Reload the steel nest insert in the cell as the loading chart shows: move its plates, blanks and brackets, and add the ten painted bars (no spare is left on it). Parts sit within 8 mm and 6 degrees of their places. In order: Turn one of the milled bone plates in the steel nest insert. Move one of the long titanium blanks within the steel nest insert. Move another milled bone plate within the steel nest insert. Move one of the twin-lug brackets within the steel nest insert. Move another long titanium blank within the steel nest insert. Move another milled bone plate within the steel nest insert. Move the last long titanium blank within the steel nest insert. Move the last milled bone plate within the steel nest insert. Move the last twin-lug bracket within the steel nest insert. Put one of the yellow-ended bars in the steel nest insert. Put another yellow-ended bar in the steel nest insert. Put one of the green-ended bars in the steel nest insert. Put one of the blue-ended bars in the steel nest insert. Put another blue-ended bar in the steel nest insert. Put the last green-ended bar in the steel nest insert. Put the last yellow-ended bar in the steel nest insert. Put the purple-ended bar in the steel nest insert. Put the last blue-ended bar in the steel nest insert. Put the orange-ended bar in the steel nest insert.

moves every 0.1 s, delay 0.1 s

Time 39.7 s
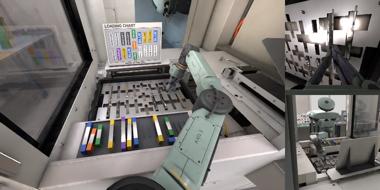C541 R543613402468595496594532513003e555567315 E492541

R493500499502500484500
R494500498502500483500
R495501499502500485500
R497501500502500488500
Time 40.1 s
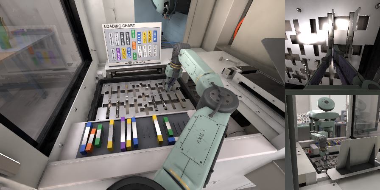C541 R540613401491600499599509514003e556562313 E492541

R499501500501500493500
hold
R500501500
hold
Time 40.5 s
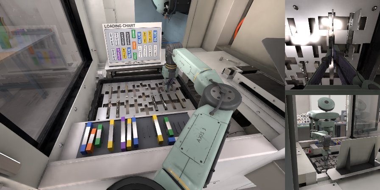C541 R539613401500600500599500514003e556560313 E492541

hold
R500499500
R500496500
R500495500
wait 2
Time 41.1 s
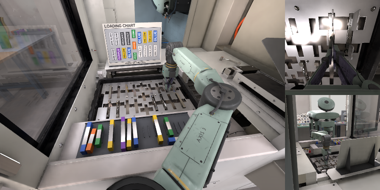C541 R539612401500600500599500514003e556560313 E492541

hold
R500491500
R497482500
R484477497
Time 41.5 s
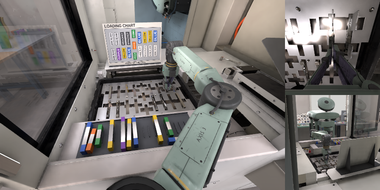C541 R539608401500600500599500514003e555558313 E492541

R468480494
R456485491
R450491490
R447495490
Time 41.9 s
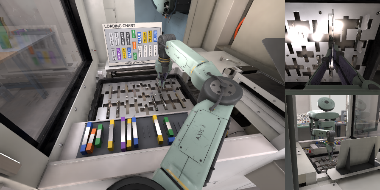C541 R522602398500600500599500514003e553554313 E492541

R448497490
R448500490
R448502490
R451506491
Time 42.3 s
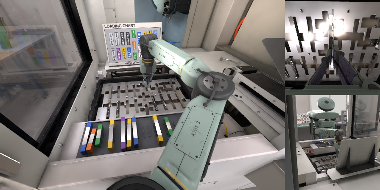C541 R500602394500600500599500514003e547552317 E492541

R457510492e487506511
R470514494
R486514497
R495509499
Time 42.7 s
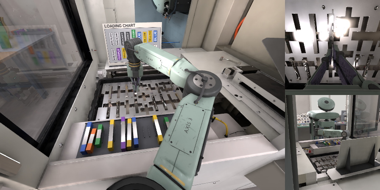C541 R487607391500600500599500514003e543555321 E492541

hold
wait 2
R501500500
R500502500
R500504500
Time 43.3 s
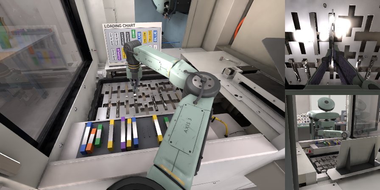C541 R487608391500600500599500514003e543555321 E492541

R500505500
R500505500
R500505500
R501505500
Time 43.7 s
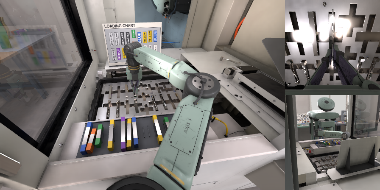C541 R487610391500600500599500514003e544556321 E492541

R501505500
R500505500
R500505500
R500504500
